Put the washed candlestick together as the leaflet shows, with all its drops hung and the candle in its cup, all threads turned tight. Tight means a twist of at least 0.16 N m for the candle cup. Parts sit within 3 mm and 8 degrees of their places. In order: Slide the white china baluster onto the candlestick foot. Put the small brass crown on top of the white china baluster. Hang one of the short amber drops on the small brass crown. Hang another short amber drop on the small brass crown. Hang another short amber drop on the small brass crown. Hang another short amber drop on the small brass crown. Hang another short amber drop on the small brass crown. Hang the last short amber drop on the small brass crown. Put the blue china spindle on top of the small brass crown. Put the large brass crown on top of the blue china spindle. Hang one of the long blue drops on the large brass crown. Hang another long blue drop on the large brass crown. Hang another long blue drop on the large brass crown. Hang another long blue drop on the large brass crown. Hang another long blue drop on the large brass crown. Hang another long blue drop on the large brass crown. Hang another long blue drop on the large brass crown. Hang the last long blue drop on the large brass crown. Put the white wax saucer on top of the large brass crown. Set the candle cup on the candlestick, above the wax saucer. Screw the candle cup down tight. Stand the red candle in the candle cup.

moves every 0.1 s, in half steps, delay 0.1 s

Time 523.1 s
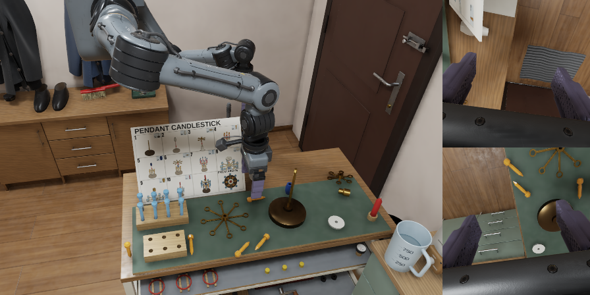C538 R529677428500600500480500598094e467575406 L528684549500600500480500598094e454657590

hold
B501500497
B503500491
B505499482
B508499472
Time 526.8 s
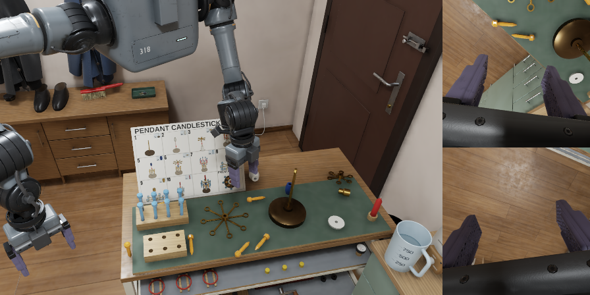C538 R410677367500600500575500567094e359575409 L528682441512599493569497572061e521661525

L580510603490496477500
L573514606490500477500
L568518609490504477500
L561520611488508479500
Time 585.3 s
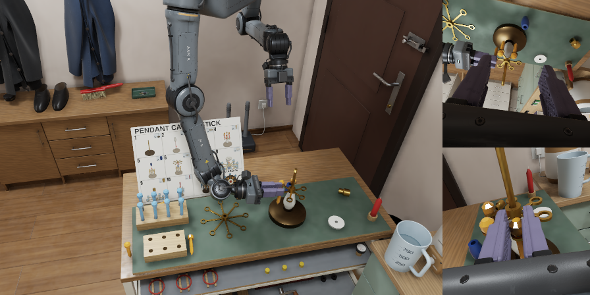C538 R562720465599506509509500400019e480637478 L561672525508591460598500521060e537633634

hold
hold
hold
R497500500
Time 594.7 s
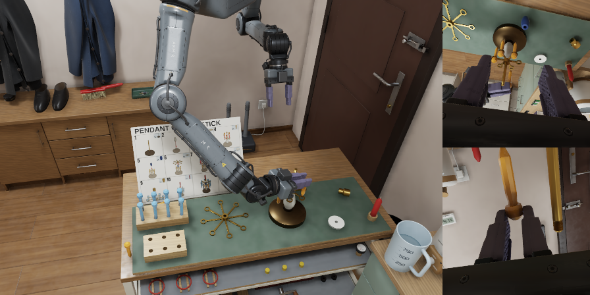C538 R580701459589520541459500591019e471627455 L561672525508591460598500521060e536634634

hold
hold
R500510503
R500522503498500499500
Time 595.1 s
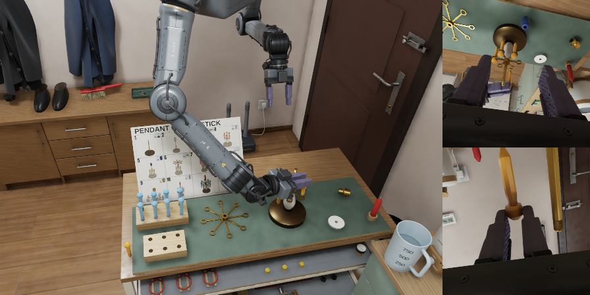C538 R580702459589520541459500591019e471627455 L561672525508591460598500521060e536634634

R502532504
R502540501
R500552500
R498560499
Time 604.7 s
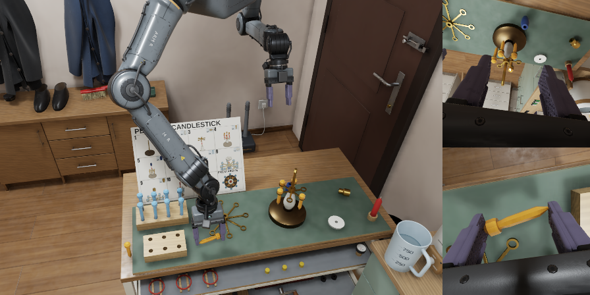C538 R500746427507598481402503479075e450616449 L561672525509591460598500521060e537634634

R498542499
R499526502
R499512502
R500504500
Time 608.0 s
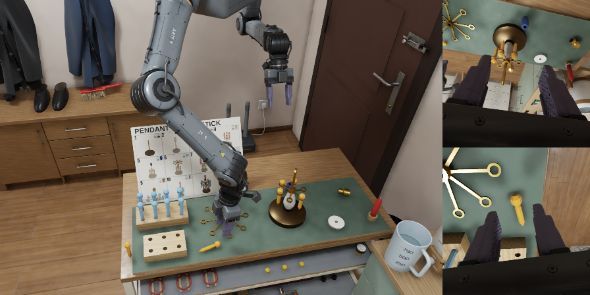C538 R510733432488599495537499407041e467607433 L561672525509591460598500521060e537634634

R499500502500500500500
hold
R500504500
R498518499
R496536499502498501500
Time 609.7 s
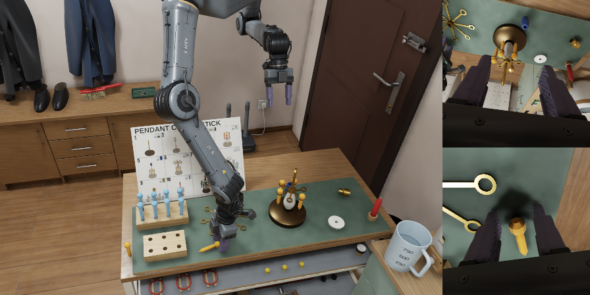C538 R508753431487599495539500408041e478619443 L561672525508591460598500521060e536634634

hold
hold
hold
hold
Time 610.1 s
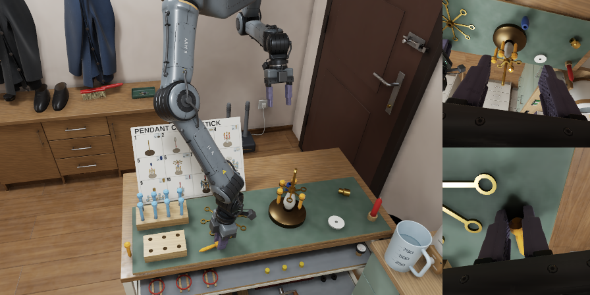C538 R508753431487599495539500408019e478619443 L561672525508591460598500521060e536634634

hold
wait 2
R502480501
R508458503501500498500
R520438507504500491500
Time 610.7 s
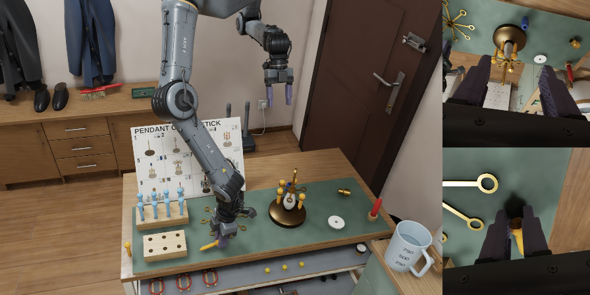C538 R508749431488599495539500408019e475616440 L561672525508591460598500521060e536634634

R540424517510500480500
R565412530519500462500
R591404539527500445500
R602404544528498436500
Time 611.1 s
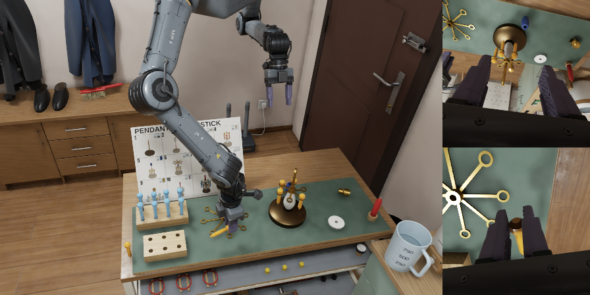C538 R519733436509600504539501408019e466607433 L561672525508591460598500521060e536634634

R607408548530498430500
R608414549532500429500e462488507
R608418546532500429500
R605424544532500429500
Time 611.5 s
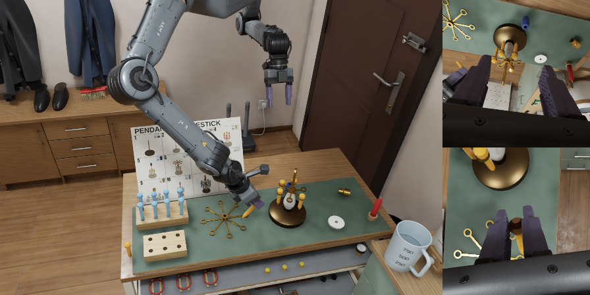C538 R542713446556579525540501408019e456599430 L561672525508591460598500521060e536633634

R600430540529500429500
R593446540528500433500
R581466536525500441500
R555496524516500459500
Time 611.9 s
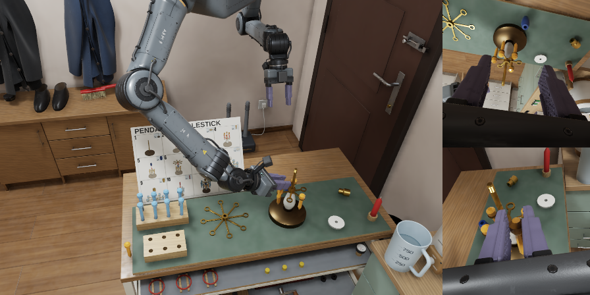C538 R563700455585536538541501409019e457608437 L561672525508591460598500521060e537633634

R526520512508500479500
R508518503
hold
hold
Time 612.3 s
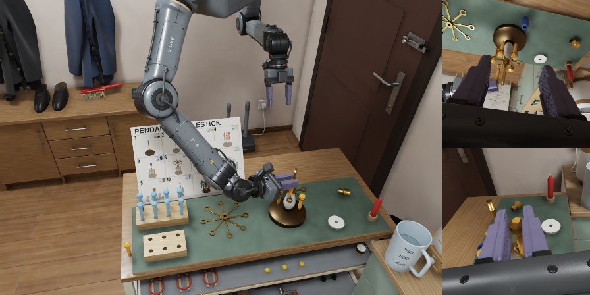C538 R569702458589521540541500409019e465619445 L561672525509591460598500521060e537633634

hold
R502514501
R503526500498500499500
R503532500
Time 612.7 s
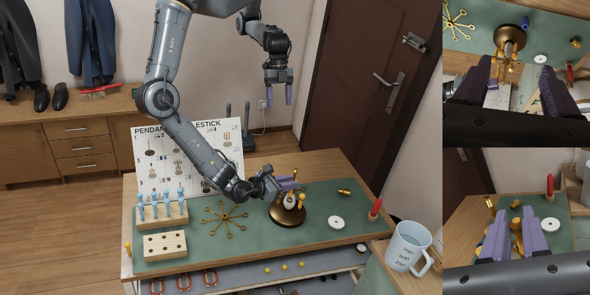C538 R569704457589521540541500409019e466619446 L561672525508591460598500521060e537633634

R501536498
R501550498499502502500
R500562500
R502552501
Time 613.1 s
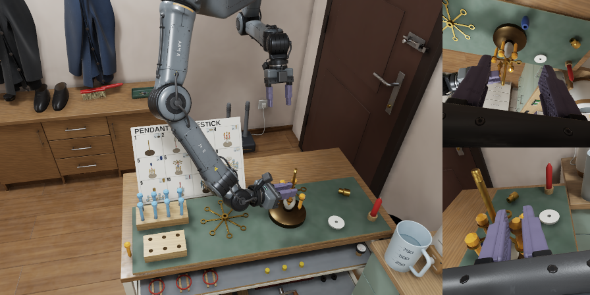C538 R569713457590521539540499408019e473624451 L561672525508591460598500521060e537633634

R502532501
R500516500
hold
hold
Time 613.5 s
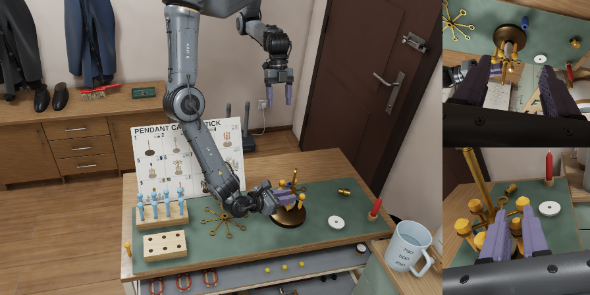C538 R569720457590521539540499408019e481628456 L561672525508591460598500521060e537633634

hold
R498500499500500500515
hold
hold
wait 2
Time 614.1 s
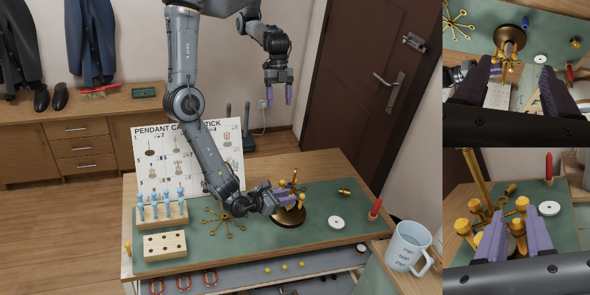C538 R569720457590521539540499408033e481628456 L561672525508591460598500521060e537633634

hold
R498500499
R483496492
R466492485500500500507
R447490477
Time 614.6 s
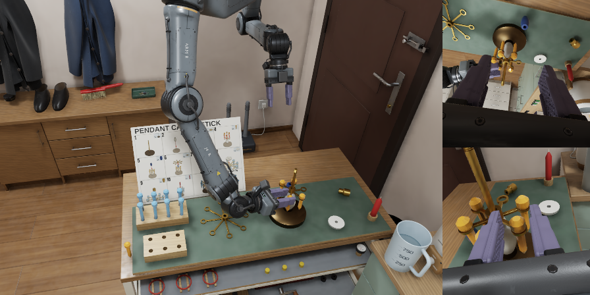C538 R567719456590521539540499408034e480628456 L562672525509591460598500521060e537633634

R435488473502502504500
R415492470504508518500
R393498466504512531500
R380502467505518539500
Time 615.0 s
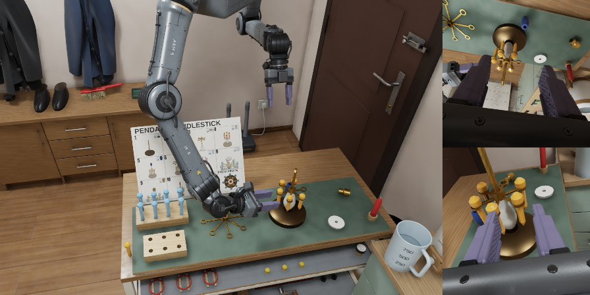C538 R550717450589529536536504407041e466623450 L561672525508591460598500521060e536633634

R379504468507524543500
R376506471509526544500e410430482
R376508471506528545500
R375508470505530544500
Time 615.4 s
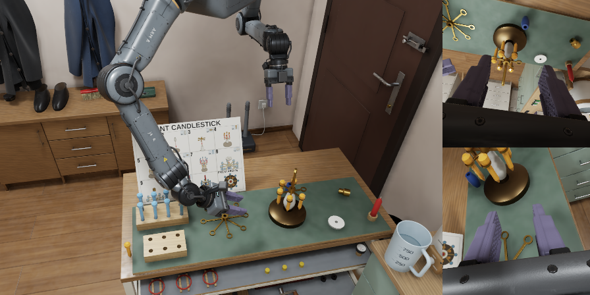C538 R523718443580556522515518403041e444608444 L561672525508591460598500521060e536634634

R375508470503532540500
R375508470501534538500
R372506473501534536500
R372504471499534534500
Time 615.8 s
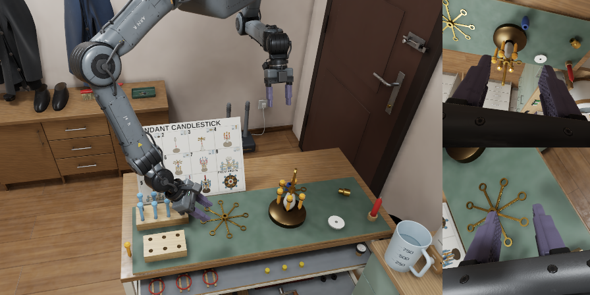C538 R495720437562578506484520403041e433593441 L561672525508591460598500521060e536634634

R373506472499532532500
R374506475497530528500
R372504473495530526500
R372502473495526524500
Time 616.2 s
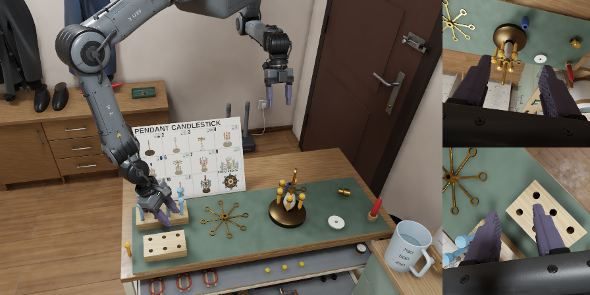C538 R466721431542590492457512410041e428583439 L561672525508591460598500521060e536634634

R375502473494522518500
R380502477496518515500
R388502478496514512500
R416500482
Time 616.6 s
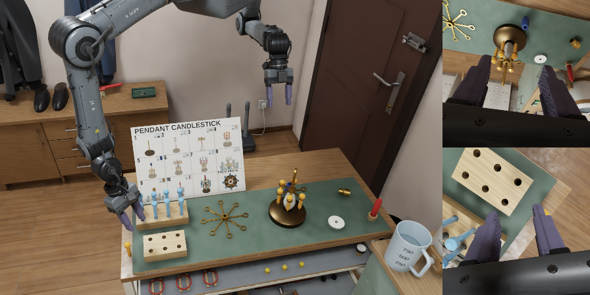C538 R436721425527595482442501419041e424580442 L561672525508591460598500521060e536634634

R444500491499504502500
R474500495499502502500
hold
R501500498
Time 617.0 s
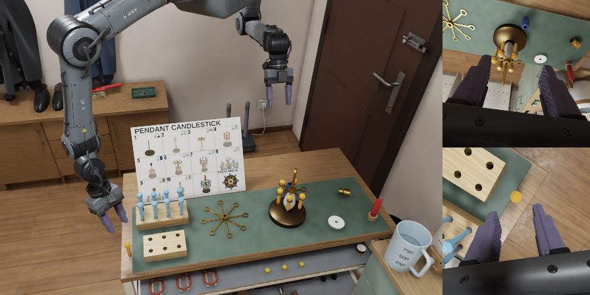C538 R428721424525595481440500420041e423580443 L561672525508591460598500521060e536634634

hold
R501502498
R507518498500508500500
R514536495502516501500
R519552492502526501500
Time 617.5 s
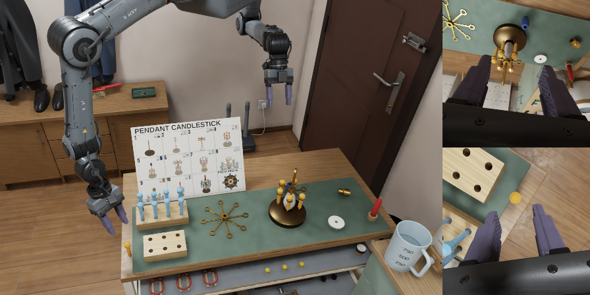C538 R429723423525595481438500421041e423582444 L561672525508591460598500521060e536634634

R520560487500530500500
R516558489500520500500
R510550490
R507538490
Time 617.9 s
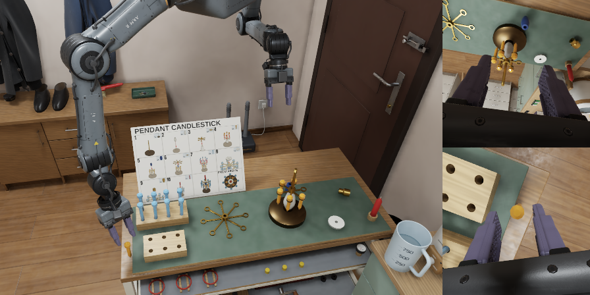C538 R433735421521595477425501434041e425594451 L561672525508591460598500521060e537634634

R506526495
R502512497
hold
R500500500
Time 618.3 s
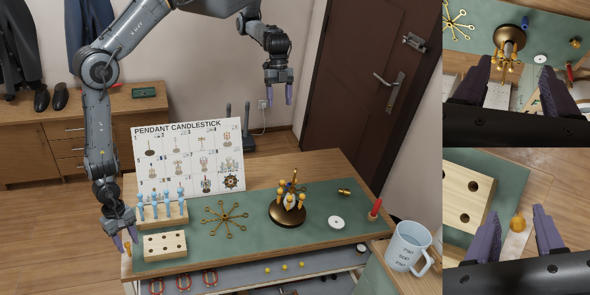C538 R434741419521595477425501434041e428601453 L561672525509591460598500521060e537634634

R500500500500502500469
hold
R500500500500500500500
hold
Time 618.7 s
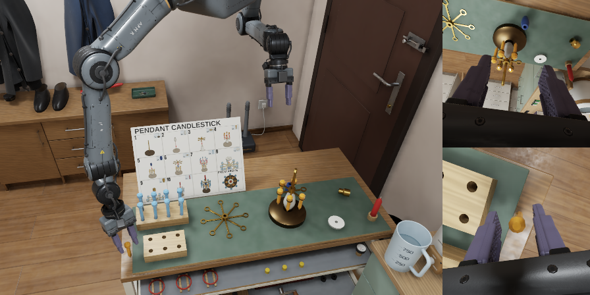C538 R434741419521595477425500434041e428601454 L561672525508591460598500521060e536634634

hold
hold
hold
hold
R500482500
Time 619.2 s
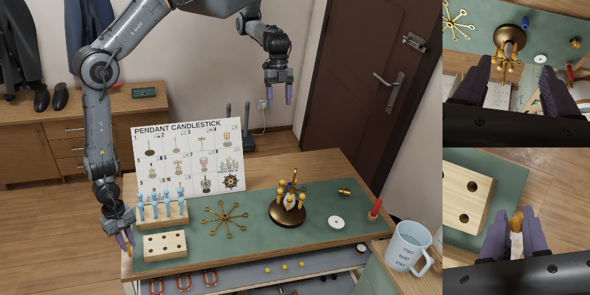C538 R434741419521595477425500434019e428601454 L561672525508591460598500521060e536634634

R502462497
R507452480
R523448467500502500500
R551440456500504500500
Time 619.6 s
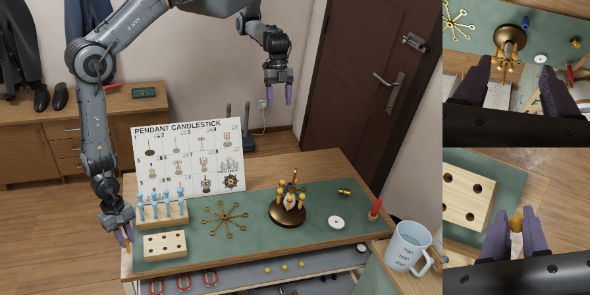C538 R435734418520595477425500434019e426594449 L561672525508591460598500521060e536634634

R575434451502508501500
R595438461503512500500
R605444477503514500500e528450453
R613452493502516501500
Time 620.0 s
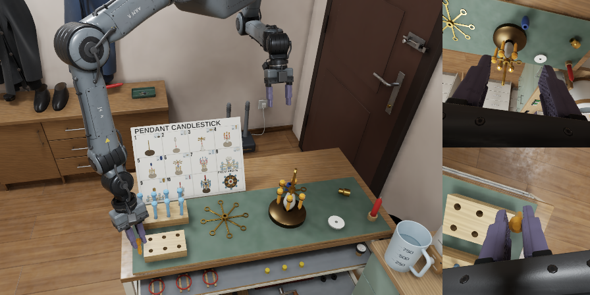C538 R450721408519595476421500439019e430580437 L561672525508591460598500521060e537634634

R616456500502516501500
R618462507502518501500
R618466514502518501500
R618468519500518500500
